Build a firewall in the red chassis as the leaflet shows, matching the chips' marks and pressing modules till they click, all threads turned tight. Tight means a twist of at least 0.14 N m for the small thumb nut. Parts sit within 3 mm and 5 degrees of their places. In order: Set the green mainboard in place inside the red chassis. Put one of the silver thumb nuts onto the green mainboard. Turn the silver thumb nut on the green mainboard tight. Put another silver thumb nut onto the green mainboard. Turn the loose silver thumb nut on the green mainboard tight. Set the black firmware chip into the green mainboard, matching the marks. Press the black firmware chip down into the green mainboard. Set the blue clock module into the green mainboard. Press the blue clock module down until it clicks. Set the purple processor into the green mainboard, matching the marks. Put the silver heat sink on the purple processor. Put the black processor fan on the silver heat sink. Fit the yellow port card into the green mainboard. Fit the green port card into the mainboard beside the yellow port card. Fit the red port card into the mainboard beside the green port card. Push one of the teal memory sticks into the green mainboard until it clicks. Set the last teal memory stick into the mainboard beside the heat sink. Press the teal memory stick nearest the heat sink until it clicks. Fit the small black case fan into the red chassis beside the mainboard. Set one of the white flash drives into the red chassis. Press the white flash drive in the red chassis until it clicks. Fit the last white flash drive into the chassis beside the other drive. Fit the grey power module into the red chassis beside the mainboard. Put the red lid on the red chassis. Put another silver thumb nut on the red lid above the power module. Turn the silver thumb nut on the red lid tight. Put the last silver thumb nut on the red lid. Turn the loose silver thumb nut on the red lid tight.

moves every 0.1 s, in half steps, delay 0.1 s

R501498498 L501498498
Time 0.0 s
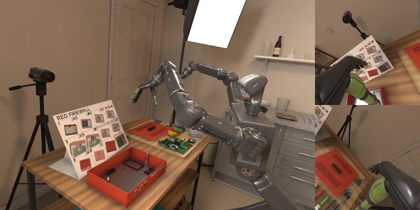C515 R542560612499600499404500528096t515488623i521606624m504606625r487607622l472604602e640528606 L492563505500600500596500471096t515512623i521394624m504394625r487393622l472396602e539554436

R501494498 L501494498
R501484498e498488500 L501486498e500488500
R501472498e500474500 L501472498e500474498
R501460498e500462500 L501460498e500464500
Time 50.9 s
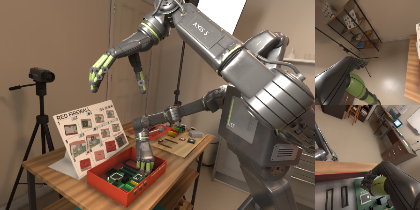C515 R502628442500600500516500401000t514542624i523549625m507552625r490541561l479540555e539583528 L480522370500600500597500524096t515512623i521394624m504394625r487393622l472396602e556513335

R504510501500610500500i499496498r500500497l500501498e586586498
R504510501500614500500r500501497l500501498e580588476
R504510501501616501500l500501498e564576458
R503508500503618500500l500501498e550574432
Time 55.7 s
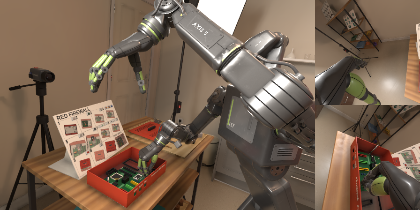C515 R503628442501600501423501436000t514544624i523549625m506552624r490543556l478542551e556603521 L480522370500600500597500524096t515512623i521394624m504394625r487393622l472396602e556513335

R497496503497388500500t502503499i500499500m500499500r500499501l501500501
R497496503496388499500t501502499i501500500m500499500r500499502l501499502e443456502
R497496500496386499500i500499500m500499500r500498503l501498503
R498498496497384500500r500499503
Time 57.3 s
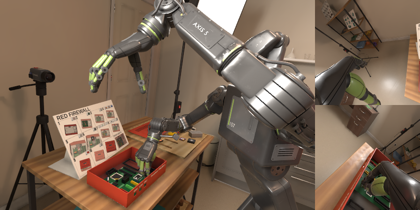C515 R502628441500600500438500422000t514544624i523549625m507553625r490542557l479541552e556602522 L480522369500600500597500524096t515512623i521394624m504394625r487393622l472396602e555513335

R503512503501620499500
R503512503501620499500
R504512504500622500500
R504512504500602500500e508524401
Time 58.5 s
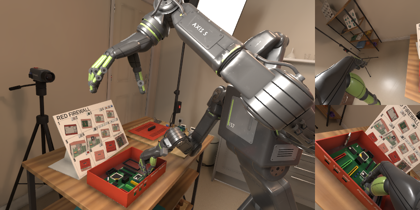C515 R503628441500600500404500526000t513544624i523548625m507553625r490543556l478542551e561615496 L479522369500600500597500524096t515512623i521394624m504394625r487393622l472396602e556513335

R502496507497388500500t503509497e485458625
R500496506497382500500
R499494504497382500500i499497499
R496494502496384502500t503509497i499498499
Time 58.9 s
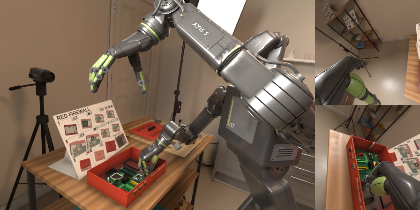C515 R503628442501600502415502447000t513544624i523547625m506552625r490543556l478542551e556603520 L480522370500600500597500524096t515512623i521394624m504394625r487393622l472396602e556513335

R496494502494388500500t502506498i500500499m500498499
R497494500496390499500t502503499i500501500m500499500r500499501l500499501e450450516
R497494500497390500500t502502499i501501500m499500500r500499503l501499502
R497496497497390500500i501502500r500499503l501499503
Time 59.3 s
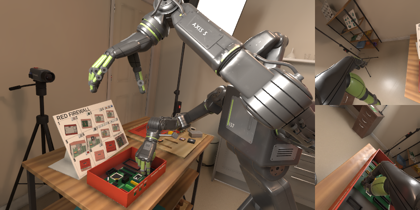C515 R502628442500600501484501401000t513543624i523548625m507553625r490543557l478541552e545592525 L479522370500600500597500524096t515512623i521394624m504394625r487393622l472396602e556513335

R497496497497386500500t501503499r500499503l501499503
R498496496499386499500
R500502497499422499500m500499499
R501510499
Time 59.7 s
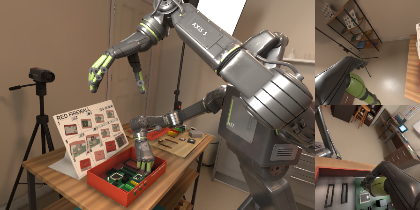C515 R502628442500600500560500420000t513542624i523547625m505553625r490541560l479540555e533588513 L479522370500600500597500524096t515512623i521394624m504394625r487393622l472396602e556513334

R503512503501534501500m501499500
R504510504501586501500t502507498i500501500m500498500
R503510506501610501500t503511496i500499499m500496499r500500499l500500499
R504510504501614499500r500501497l500501498e570526554
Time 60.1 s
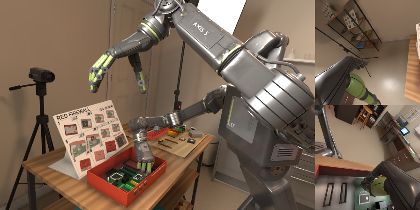C515 R502628442500600499530499405000t513542624i523547624m506552624r490541560l479540555e541590522 L480522370500600500597500524096t515512623i521394624m504394625r487393622l472396602e556513334

R504510504501614499500t503512496i499496498e577548526
R506510503500614500500l500501498e576558500
R506510503500616500500r499501498l500501498e567560478
R506510503501618499500e559564448
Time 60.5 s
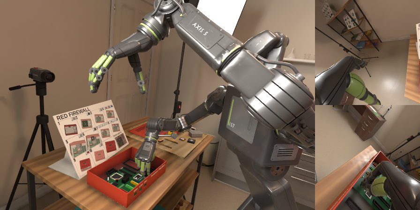C515 R502629441500600499450499413000t513543624i523545624m506552624r490542558l478541552e555601523 L480522369500600500597500524096t515512623i521394624m504394625r487393622l472396602e556513335

R506510503501620499500e551568419
R503510503501620499500t503510497i499500500
R503508503501620499500
R503508503501620499500
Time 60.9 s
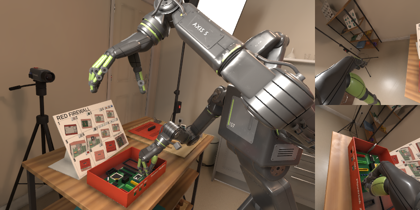C515 R503629441500600499402500482000t513543624i523545624m506552624r490543556l478542551e563614502 L480522369500600500597500524096t515512623i521394624m504394625r487393622l472396602e556513335

R504504504501590501500
R504496504501542501500
R503492506500482500500
R502494507500426500500e490484584
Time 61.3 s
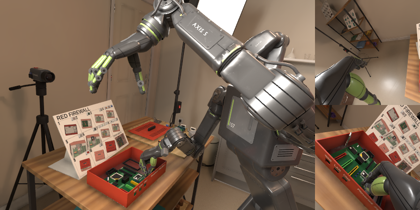C515 R503628440501600500405500530000t513544624i523547625m506552625r490543556l478542551e564616492 L479522369500600500597500524096t515512623i521394624m504394625r487393622l472396602e556513335

R500496508500394500500t503509497m500496498
R500496506497386500500
R499494504497384500500
R499494501497382500500
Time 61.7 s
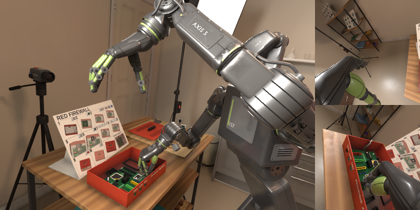C515 R503628442501600501411501455000t513544624i523547625m506552625r490543556l478542551e559607516 L480522370500600500597500524096t515512623i521394624m504394625r487393622l472396602e556513335

R499496501497384500500
R496496502496384499500t502502499i500501500m500499500e443442535
R496494502496384499500r500499502l501499502
R496494499496384499500i501502500r500499503l501499503
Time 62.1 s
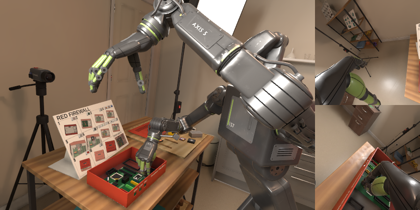C515 R502628442501600502478502403000t513543624i523547625m506552625r490543556l478542551e547595524 L479522370500600500597500524096t515512623i521394624m504394625r487393622l472396602e556513335

R497496497497384500500r500499504l501499503e432476447
R498496496497384500500
R500500497499414499500m500500499l500499501
R500508497500460500500t502503499l500499501
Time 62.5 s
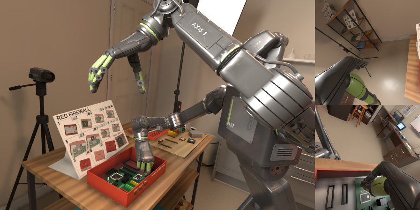C515 R502628442500600500558500418000t513542624i523547624m506552625r490542560l479541555e534590513 L479522370500600500597500524096t515512623i521394624m504394625r487393622l472396602e556513335

R503512500500520500500r500499501
R504510504501576501500t502506498i500502500m500499500
R504510504503608500500t503511496i500500499m500497499r500500499l501501499
R504510504501618499500t503512496m500496499r500501497l501501498
